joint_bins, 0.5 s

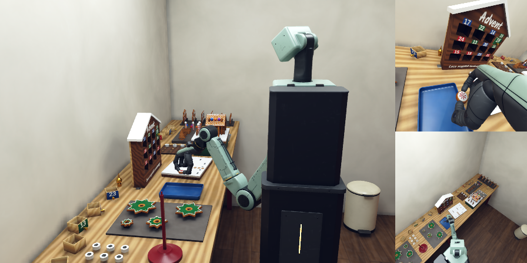R joints -60 25 120 5 -105 18, 323 518 943, -18 15 -97, 65 76 0, 16, tips 22 32 128, 23 81 131, 8 53 81, -13 50 72. Torso joints 545. Base. Camera -1214 137 1611, 94 18 -28, 18 -98 -2

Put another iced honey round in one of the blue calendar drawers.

87 149 88 114 147 140 2 128 128 128 128 128 128 128 128 128 128 128 128 128 128 128 128
